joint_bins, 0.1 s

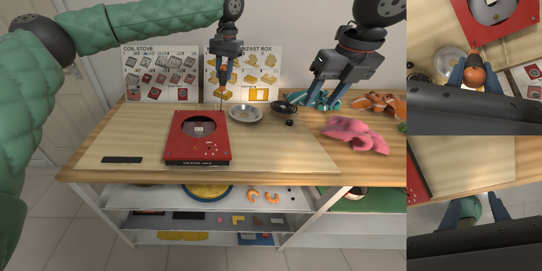R joints 129 69 -102 134 109 -94 65, 528 -300 264, 14 0 -99, 0 -100 0, 50. L joints 104 20 -88 91 104 -97 -143, 766 -69 239, -2 1 -100, 57 82 -1, 32. Torso joints 588. Base. Camera 146 -2 475, 75 1 -66, 2 -100 0

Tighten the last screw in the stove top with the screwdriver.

128 128 128 128 128 128 128 117 130 128 126 128 130 129 140 53 129 128 128 128
